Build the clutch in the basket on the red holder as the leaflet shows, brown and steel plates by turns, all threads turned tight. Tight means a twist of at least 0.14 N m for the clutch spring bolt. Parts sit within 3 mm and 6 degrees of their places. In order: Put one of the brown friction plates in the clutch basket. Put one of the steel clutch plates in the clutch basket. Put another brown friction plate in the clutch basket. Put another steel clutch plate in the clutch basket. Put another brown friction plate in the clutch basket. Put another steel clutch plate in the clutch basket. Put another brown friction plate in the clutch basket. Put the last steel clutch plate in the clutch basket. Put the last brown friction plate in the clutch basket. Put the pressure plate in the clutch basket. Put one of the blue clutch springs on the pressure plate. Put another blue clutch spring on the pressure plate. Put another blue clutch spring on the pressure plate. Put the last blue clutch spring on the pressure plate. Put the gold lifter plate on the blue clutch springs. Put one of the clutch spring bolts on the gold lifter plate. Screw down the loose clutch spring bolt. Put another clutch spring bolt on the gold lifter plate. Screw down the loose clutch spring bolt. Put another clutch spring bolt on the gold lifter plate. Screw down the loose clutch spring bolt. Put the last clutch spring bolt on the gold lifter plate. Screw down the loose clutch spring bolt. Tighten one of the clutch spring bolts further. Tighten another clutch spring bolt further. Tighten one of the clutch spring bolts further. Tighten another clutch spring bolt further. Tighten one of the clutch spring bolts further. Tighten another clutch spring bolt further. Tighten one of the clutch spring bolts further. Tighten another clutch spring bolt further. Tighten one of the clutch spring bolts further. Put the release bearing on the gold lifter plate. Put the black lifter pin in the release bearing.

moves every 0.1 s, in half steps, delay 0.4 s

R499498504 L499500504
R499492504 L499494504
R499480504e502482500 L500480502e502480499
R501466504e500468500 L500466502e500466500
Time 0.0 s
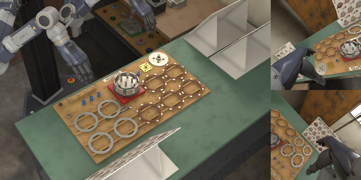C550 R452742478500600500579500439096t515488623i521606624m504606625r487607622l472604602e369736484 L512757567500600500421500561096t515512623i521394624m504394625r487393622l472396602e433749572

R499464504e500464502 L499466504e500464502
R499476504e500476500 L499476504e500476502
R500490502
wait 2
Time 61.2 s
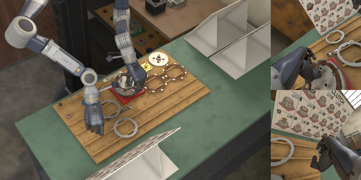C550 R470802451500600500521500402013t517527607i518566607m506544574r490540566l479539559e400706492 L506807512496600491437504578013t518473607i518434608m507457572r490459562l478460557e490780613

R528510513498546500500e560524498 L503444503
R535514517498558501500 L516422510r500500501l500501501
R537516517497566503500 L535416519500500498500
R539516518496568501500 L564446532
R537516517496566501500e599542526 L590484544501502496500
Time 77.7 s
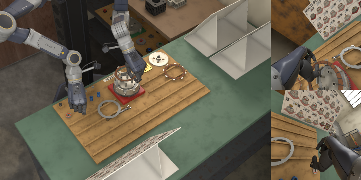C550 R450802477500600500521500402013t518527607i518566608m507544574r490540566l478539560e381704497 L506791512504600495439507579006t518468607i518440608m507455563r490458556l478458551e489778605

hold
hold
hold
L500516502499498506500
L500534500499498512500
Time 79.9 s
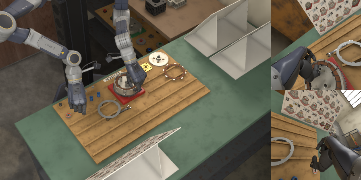C550 R450802477500600500521500402013t518527607i518566608m507544574r490540566l478539560e381704497 L506808511495600493438502578006t517468607i518440608m507455563r490457556l478458551e489780612

Lm500502507
Lm500502507r500502507l501502506
Lt501500500m500500506
Lm500499504r499499503l500500503
Lm499499503r500500502l500500502
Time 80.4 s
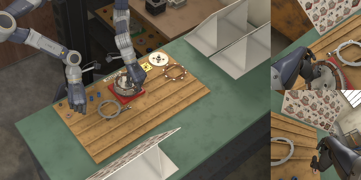C550 R450802477500600500521500402013t518527607i518566608m507544574r490540566l478539560e381704497 L506808511495600493438502578011t517471607i518437607m507455563r490457556l478458551e489780611

Lr500500502
Lm500500501
R503498505500504500500 L501494504r500501501l501500501
R513504507498524500500 L501470504r500501501
R526510512498546501500e554546482 L503444503
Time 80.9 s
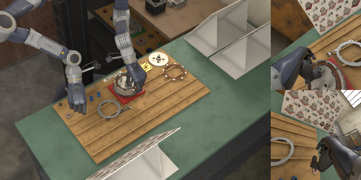C550 R450802477500600500521500402013t518527607i518566608m507544574r490540566l478539560e381704497 L506808511495600493438502578013t517473607i517433608m506457573r490459564l478460558e489780611

R536514515498558501500e576558481 L517422508
R539516516496564501500e585566488 L537418519
R537516517495568503500e590564495 L565448536500500498500
R537516519497568503500e590558503 L591484549501500496500
R539518520498566501500e585560512 L602512555501500496500
R537522517496564501500e580552517 L602526553501502496500
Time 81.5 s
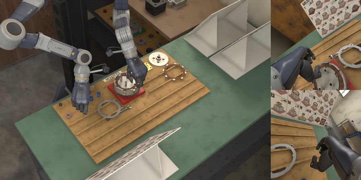C550 R455804479500600499491499400013t518527607i518566608m507544574r490540566l478539560e391713494 L507796512496600493438503578013t517473607i517433608m506457574r490460566l479461559e489779608

R527528515498554501500 L598538552501502496500
R520530511498540501500 L597542550499500494500
R511520507498520501500 L595544550499500494500
R503506503500506500500 L595544550
L593546549501500496500
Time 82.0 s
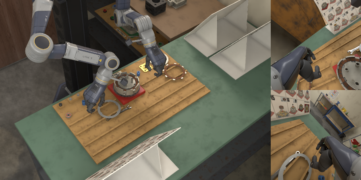C550 R465810483497600497433496426013t518527607i518566608m507544574r490540566l478539560e414729496 L531793524498600494439504579013t518473607i517433608m506457574r490460566l479461559e493780613

L588546546499500494500
L566544534
L540540524
L516524510500500498500
R498498501 L503508505
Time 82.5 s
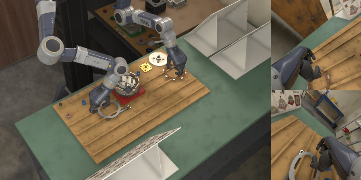C550 R468814485496600497420495440013t518527607i518566608m507544574r490540566l478539560e421735499 L558806538502600495439506579013t518473607i517433608m506457574r490460566l479461559e494781618

hold
hold
hold
hold
L498498500
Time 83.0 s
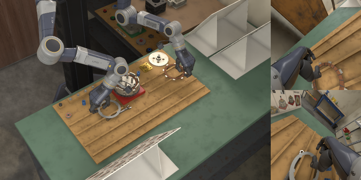C550 R468814484496600497420495440013t518527607i518566608m507544574r490540566l478539560e421735499 L568814543504600494440507579013t518473607i517433608m506457574r490460566l479461559e495781618

L496498499
hold
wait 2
R500518502
R500536502500498500500
R500536502
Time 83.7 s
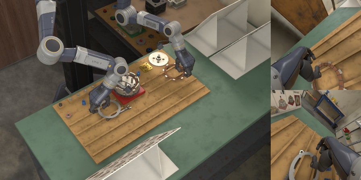C550 R468814484496600497420495440013t518527607i518566608m507544574r490540566l478539560e421735498 L568814543504600494439507579013t518473607i517433608m506457574r490460566l479461559e495781618

R498526501
R498516501e507502504
hold
R500498502
hold
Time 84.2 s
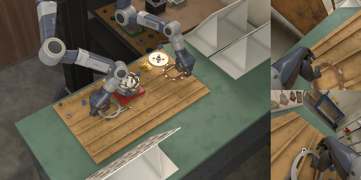C550 R468820484495600497421495439013t518527607i518566608m507544574r490540566l478539560e422738500 L568814543504600494439507579013t518473607i517433608m506457574r490460566l479461559e495781618

Rt500505499i500496500
Ri500495500
Rt500504500
Ri501495500
Rt500501500i501495500
Rt500502500i501495500
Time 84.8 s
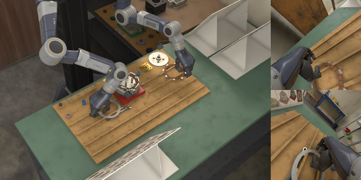C550 R468822484496600497421495439013t518527607i518566608m507544574r490540566l478539560e423738500 L568814543504600494439507579013t518473607i517433608m506457574r490460566l479461559e495781619

Rt500503500i500495500
Rt500499500i500499500
Rt500502498i500498498m500500499r500500499l501500499
Ri501497498m500500497r500500497l501500497
Rt501504498i501496498
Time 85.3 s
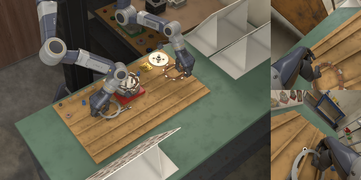C550 R468822484496600497421495439003t518533607i519558608m507544574r490540566l478539560e423738500 L568814543504600494439507579013t518473607i517433608m506457574r490460566l479461559e495781619

Rt500503499m500500497r500500497l500500497
Rm500500497r500500497
Rm500500497r500500497l500500498
Rm500500497r500501498l500501498
hold
R498494501
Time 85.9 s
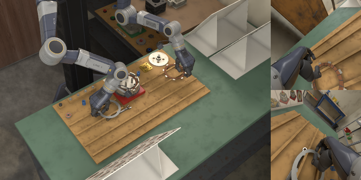C550 R468822485496600497421495439001t518534605i519557608m507544570r490540562l479539556e423738500 L568814543504600494439507579013t518473607i517433608m506457574r490460566l479461559e495781619

R498484501m500501499r500501499l500501499
R500468500
R500452502 L500498502
R500430502
R501414504e492456482
R502408507e494452482
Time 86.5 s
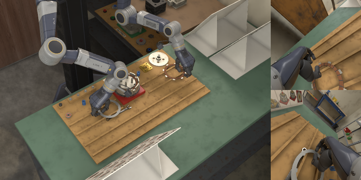C550 R468821485496600497421495439001t518534606i519557608m507544567r490541560l479540554e422737500 L568814543504600494439507579013t518473607i517433608m506457574r490460566l479461559e495781619

R507412512e499458487
R519430531e520462494
R534450555e549450500
R545472570e570444507
R550490576e580450517
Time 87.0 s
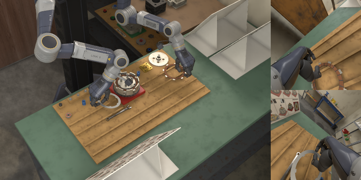C550 R468804485496600497421495439002t518534607i519556607m507545566r490542559l478541553e419728496 L568814543504600494439507579013t518473607i517433608m506457574r490460566l479461559e495781618

R549498578e588458529
R547500577e582466534 Le498496493
R540504565e572478536
R531508551e549490528
R516504527t500504497i500498500e527496517
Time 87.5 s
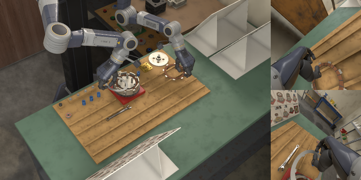C550 R478789500496600497421495439002t518534607i519556607m507545566r490542559l478541553e433715497 L568814543504600494439507579013t518473607i517433608m506457574r490460566l479461559e495781618

R502502509
hold
hold
hold
R498516500508504492500
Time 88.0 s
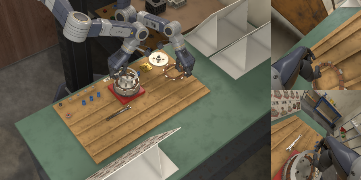C550 R487791515495600497421494439002t518534607i519556607m507545566r490542559l478541553e449709505 L568814543504600494439507579013t518473607i517433608m506457574r490460566l479461559e495781618

R498534500516504483500
R496544499516504485500
R496546499511502488500
R498542500506502493500
R498536501e501514502
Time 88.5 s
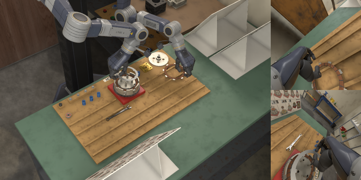C550 R488791515496600498421496439002t518534607i519556607m507545566r490542559l478541553e448710504 L568814543504600494439507579013t518473607i517433608m506457574r490460566l479461559e495781618

R500530502
R500524502
R498514501
hold
hold
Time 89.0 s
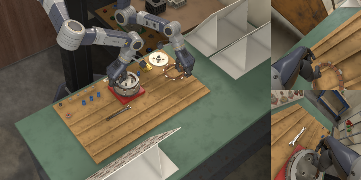C550 R488803515507599509419510442002t518534607i519556607m507545566r490542559l478541553e443717502 L568814543504600494439507579013t518473607i517433608m506457574r490460566l479461559e495781618

hold
Rt500502499i500499500
Rt501500500i500499500
Rt500498500i500502500
Rt500497500i500503500
Rt500496500i500505500
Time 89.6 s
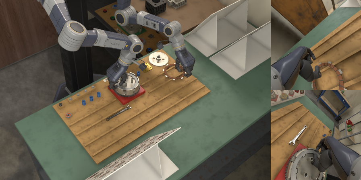C550 R488808515507599508419510442002t518534607i519556608m507545566r490542559l478541553e444719503 L568814543504600494439507579013t518473607i517433608m506457574r490460566l479461559e495781618

Rt500494500i499509500m500500502r500500502l500500501
Rt500496500m500499505r500498503l500499504
Rm500499505r500498503
Rm499499505r500498503l501499503
Rr500500502l501499503
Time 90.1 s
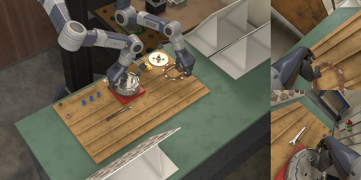C550 R488808515507599508419510442008t518530607i519560608m507545566r490542559l478541553e444719503 L568814543504600494439507579013t518473607i517433608m506457574r490460566l479461559e495781618

Rm500500502r500500502l500500502
Rl500500501
Rm500500501r500500502
hold
Rr500501501
R498484501t500501499 L498508501
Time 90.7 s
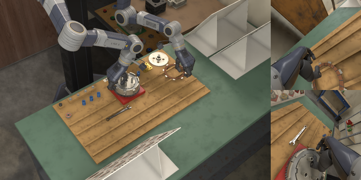C550 R488808515507599508419510442014t518527607i518567608m506543573r491539564l479539559e444719503 L568814543504600494439507579013t518473607i517433608m506457574r490460566l479461559e495781618

R498456501 L498526500
R494432499500492500500 L498536500
R485418494500480500500e479444485 L498534501
R482432496500478500500e480446487 L498522501
R490468500500488500500e489474495 L498508501
R498494500
hold
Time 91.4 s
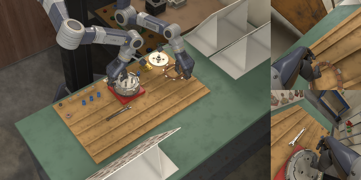C550 R487799515506599508421510440013t518527606i518567608m506543574r491540566l479539559e442714501 L568819543504600494439507579013t518473607i517433608m506457574r490460566l479461559e495781619

R500500500
Lt500501501
R496498501500496500500 Lt500496500i500504500
R481496493498470500500 Li500505500
R463494485496444501500
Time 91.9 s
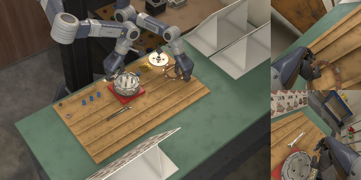C550 R485790514506599509427510432013t518527606i518567608m506543574r491540566l479539559e439707499 L568821543504600494439507579013t517473606i517433608m506457574r490460566l479461559e494781619

R453496481496434501500e450464484 Lt501498501i501505500
R453500481498432500500e440460484 Lt500498501i500505500
R453504482498432500500e435464487 Li500505500
R453506482496432499500e431464489 Lt500501500i500501499
R455508483497432497500e425464494 Lt501499499i501503498m500500499r500500499l500500499
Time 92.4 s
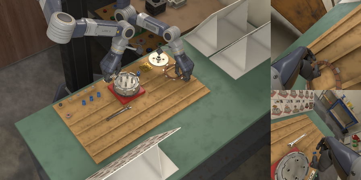C550 R481790512503600509444509418013t518527606i518567608m506543574r491540566l479539559e434704497 L568822543504600494439507579008t517470605i518437608m506457574r490460566l479461559e494781619

R455510483499434498500e416472498 Lt501496498i501505496m500500497r500500497l500500497
R453512482499434498500e389494500 Lt501495498i501506497
R453512482499432498500e363512506 Lt500495498i501508497m500500497r500500497l501500497
R453512482497432495500e359514522 Lt501495498m500500497r500500497
R453512481497432495500e372504535 Lm500500497r500500497l501499498
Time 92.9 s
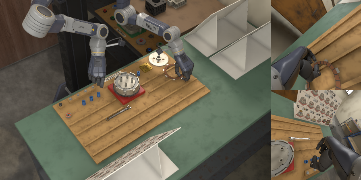C550 R468791507499600506506507400013t518527606i518567608m506543574r491540566l479539559e416693494 L568822543504600494439507579006t517469606i518440608m506457574r490460566l479461559e494781619

R455512483497432497500e398488539 Lm500500497r500500497l500500498
R455512481497432497500e431472537
R463510485499448498500e463474526 Lm500500497r500499497l500500498
R481504493500474498500e483488512
Re495498503 Li502508495m500500497l500499498
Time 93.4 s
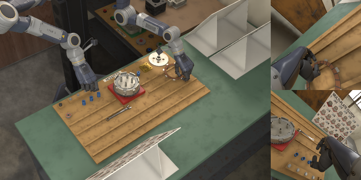C550 R456795501498600504566504425013t518527606i518567608m506543574r491540566l479539559e382693498 L568822543504600494439507579005t517468606i518440609m507457569r490460561l479460555e494781619

hold
Lm500499498r499499499l500499499
hold
hold
Lm500499500r500498499l500499500
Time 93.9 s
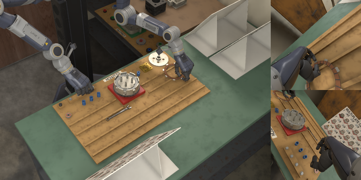C550 R448797498498600502589502455013t518527606i518567608m506543574r491540566l479539559e371689503 L568822543504600494439507579005t517468606i518440609m507456565r491459557l479460552e494781619

hold
R502500500
hold
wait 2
Rt500499502i499501503m500500501
Rt500494509i499509511m500501511
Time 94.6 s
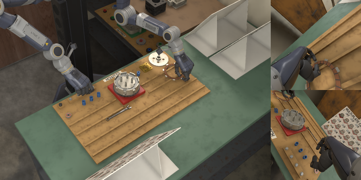C550 R448797498498600502589502454013t518527606i518567608m506543574r491540566l479539559e372689503 L568822543504600494439507579006t518468606i519440609m507455563r490457556l478458551e494781619

Rt500480517i501523517m499515535
Rt499469515i505532512m499537546
Rt500469506i505525504m501557535
Rt498481500i505511500m501546515
Rt498491499i503505499m501527502
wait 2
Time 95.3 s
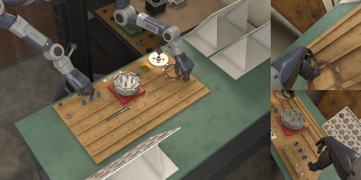C550 R448797498498600502589502454067t517501624i520597625m505568619r491540566l479539559e372689503 L568822543504600494439507579006t518468606i519440609m507455563r490457556l478458551e494781619

Rt500503501i500495501m500498500 L500494502
Rt500511501i500484501m500489499 L498486501
Rt500516501i500485501m500489500 L492472498
Ri500489500m500488500 L485458494
Rt499511500i500488500m500488500 L466446486
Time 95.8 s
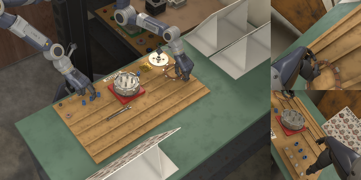C550 R448797498498600502589502454096t515488623i524605624m506606626r491540566l479539559e372689503 L568822543504600495439507579006t518468606i519440609m507455563r490457556l478458551e494781619

Rt499514500i500489500m500488500 L450438478
Rt500514500i500489500m500488500 L443436474
Rt500511500i500488500m500488500 L443436474
Rt500509500i500489500m500488500 L441436471
Rt500509500i500494500m500489500 L441438471
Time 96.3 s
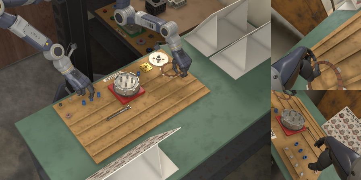C550 R448797498498600502589502454063t515507624i524583626m506587625r491540566l479539559e372689503 L562811540505600494439507579006t518468607i519440608m507455563r490457556l478458551e494781619

Rt500503500i500497500m500495500 L435450470
Rt500504500m500497500 L428462466
Rt500503499i500497499m500498499 L423476463
Rt500502500i500499500m500499500 L421490462
L419498462500502500500
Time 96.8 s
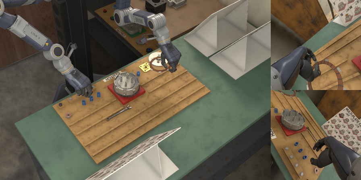C550 R448797498498600502589502454029t515524625i524568626m506569626r491540566l479539559e372689503 L546794532505600494439507579006t518468607i519440608m507455563r490457556l478458551e493781616

Ri500501500 L418500464
L420498464
L423500463
L433504470
L448506477
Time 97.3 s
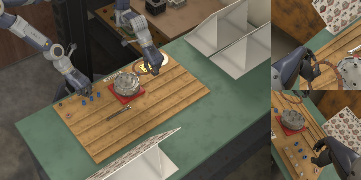C550 R448797498498600502589502454025t515527624i524566626m506567625r491540566l479539559e372689503 L524790521505600495440507580006t518468607i519440608m507455563r490457556l478458551e492780611

L472504489
hold
Lt499494496i501507497
L501500502
L501502502500500502500
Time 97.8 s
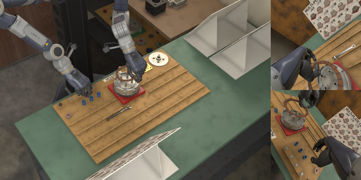C550 R448797498498600502589502454025t515527625i524567625m506567625r491540566l479539559e372689503 L507791512505600495440507580006t519468607i519440608m507455563r490457556l478458551e489778606

L503516503500502510500
L505532503500504516500
L505542505501504515500
L503544505502504511500
L501540502
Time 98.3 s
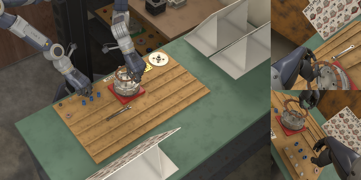C550 R448797498498600502589502454025t515527625i524567625m506567625r491540566l479539559e372689503 L506792511503600494440506580006t518468607i519440608m507455563r490457556l478458551e489778606

L501534502
L501528504
L501524504
L501514502
hold
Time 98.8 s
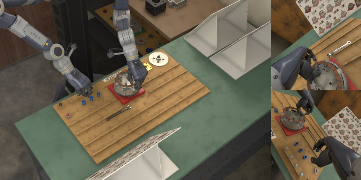C550 R448797498498600502589502454025t515527625i524567625m506567625r491540566l479539559e372689503 L506803512493600496442500582006t518468607i519440608m507455563r490457556l478458551e490779609

L501500502
hold
Lt499496498i500505498
Lt500499499i500502499
Lt500501500i500499500
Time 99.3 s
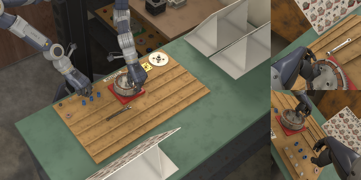C550 R448797498498600502589502454025t515527625i524567625m506567625r491540566l479539559e372689503 L506808512493600496442500581006t518468607i519440608m507455563r490457556l478458551e490780611

Lt500503500i500498500
Lt500504500i500496500
Lt500505500i500495500
Lt499504500i500495500m500501505r500502504l501502503
Lt498503500i499497500m500502507r500501503l500501503
Lt498501500m500502508r500502506l500502505
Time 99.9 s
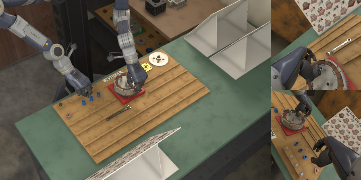C550 R448797498498600502589502454025t515527625i524567625m506567625r491540566l479539559e372689503 L506808512493600496442500581007t519469607i518439608m507455563r490457556l478458551e490780611

Lm500500506r500500504l500501503
Lr500500504
Lt500499500m500500502r500500502l501500502
Li500500499r500500502
Lr500500502
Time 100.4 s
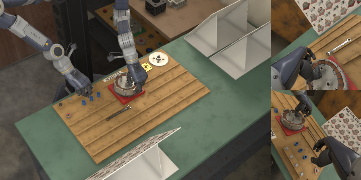C550 R448797498498600502589502454025t515527625i524567625m506567625r491540566l479539559e372689503 L506808512493600495442500582015t517475607i518433608m507457570r490459560l478460555e490780611

Ll500500502
Lt500499499r500501501
L501498502r500501501
Lm500500501
Lt499499500
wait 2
L501470502t499500500
L502438507
L509418521
L521418540t501499500
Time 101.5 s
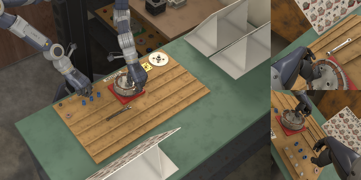C550 R448797498498600502589502454025t515527625i524567625m506567625r491540566l479539559e372689503 L506808512493600495442500582014t517473606i517433607m507457575r490460566l478461560e490780611

L537446570502498499500
L548482598503498497500
R501498504 L556504610503498497500
L558512611
L557518606503500497500
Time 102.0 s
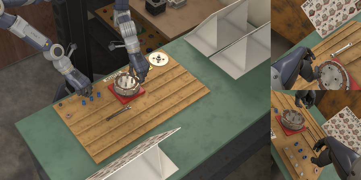C550 R448797498498600502589502454025t515527625i524567625m506567625r491540566l479539559e372689503 L509792516493600495442500581013t517473606i517433607m507457575r490460566l478461560e490779609

L553524603503500497500
L553528605505498497500
L555528606
L553530603502498499500e473482580
L550532598503498497500
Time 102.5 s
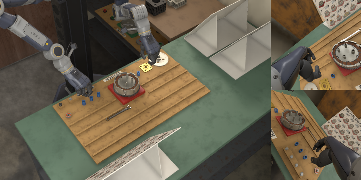C550 R448797498498600502589502454025t515527625i524567625m506567625r491540566l479539559e372689503 L522791541496600496441501581013t517472606i517433607m507457575r490460566l478461560e490782630

L538534575
L524536547
L511524523
hold
hold
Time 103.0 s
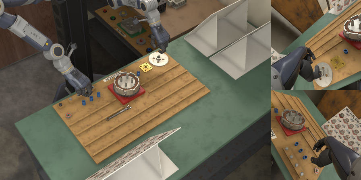C550 R448797498498600502589502454025t515527625i524567625m506567625r491540566l479539559e372689503 L538800572499600500440500580013t517472606i517433607m507457575r490460566l478461560e482779653

hold
hold
L500500502
hold
hold
Lt500501501i499499502
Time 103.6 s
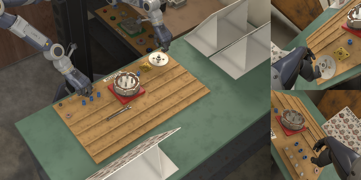C550 R448797498498600502589502454025t515527625i524567625m506567625r491540566l479539559e372689503 L541805579499600500440500580013t517472606i517433607m507457575r490460566l478461560e479777657

Lt501507509i498492511
Lt500520517i497477517
Lt499531516i499469513
Lt497531507i500476505
Li501486498
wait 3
